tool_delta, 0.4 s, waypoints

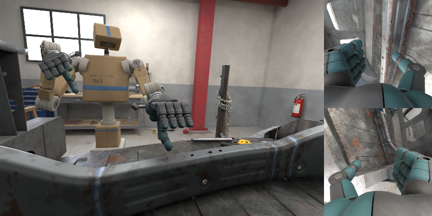R -443 15 723, 60 61 -52, -4 -63 -78, 103, tips 0 -66 180, 43 63 183, 14 63 183, -14 63 183, -43 63 183. L 40 174 494, 30 50 -82, -18 87 46, 87, tips 0 58 180, 43 -55 183, 14 -55 183, -14 -55 183, -43 -55 183. Camera 1217, 1 18 98, 100 -4 0

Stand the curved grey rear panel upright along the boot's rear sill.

R481475525500500500499t500501500i500501500m500501500r500501500l500501500 L499534520500500500501t500500500i500500500m500500500r500500500l500500500
